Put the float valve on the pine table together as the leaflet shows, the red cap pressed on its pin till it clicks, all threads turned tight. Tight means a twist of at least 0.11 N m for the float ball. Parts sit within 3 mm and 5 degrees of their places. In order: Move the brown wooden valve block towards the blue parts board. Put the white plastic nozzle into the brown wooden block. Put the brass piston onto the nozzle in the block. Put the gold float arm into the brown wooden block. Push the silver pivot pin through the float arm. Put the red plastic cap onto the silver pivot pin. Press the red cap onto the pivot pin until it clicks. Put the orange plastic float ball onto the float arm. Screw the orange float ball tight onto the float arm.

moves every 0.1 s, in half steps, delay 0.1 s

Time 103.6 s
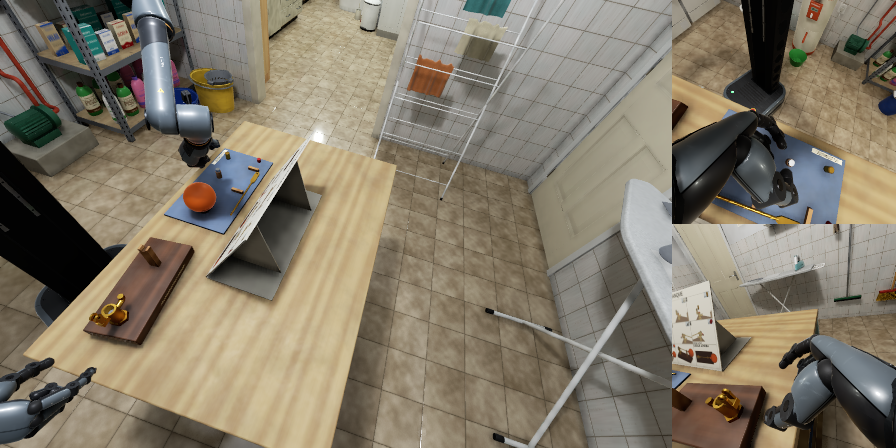C551 R404653273514564575596509474040t517507624i527585625m506544575r487540567e295594274 L426648428524570568583449524016t517477608i526431609m506456575r487460566e396555459

L515534581497534534500
L513538579495530535500
L513542572494526531500
L512544562493522526500
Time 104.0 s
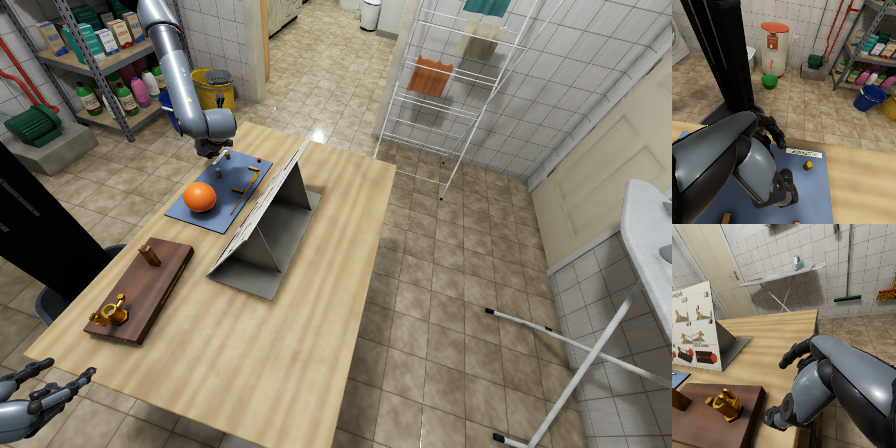C551 R404653273514564575596509474040t517507624i527585625m506544575r487540567e295594274 L429657445519577560596472505016t517477608i526431609m506456575r487460566e395557459

L511546551495518522500
L508544538497514515500
L506540523498510510500
L503536513498506504500
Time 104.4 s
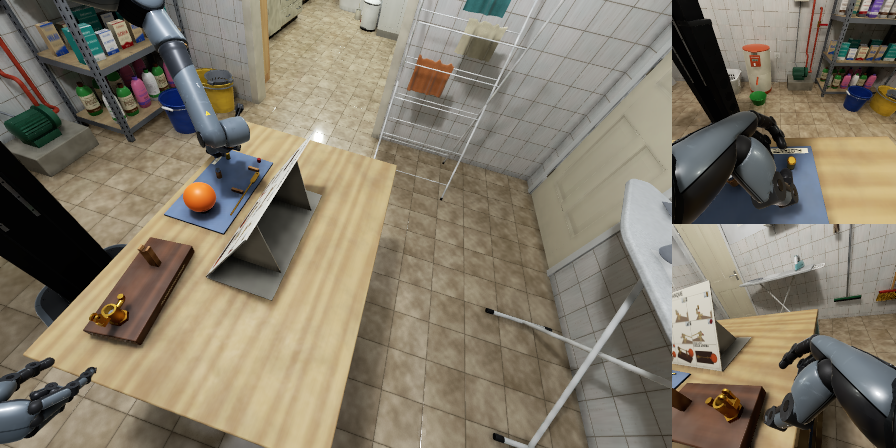C551 R404653273514564575596509474040t517507624i527585625m506544575r487540567e295594274 L431666454515582556599486495016t517477608i526431609m506456575r487460566e395565456

L501526507
L500516503
L500508500500500500500
L500502500
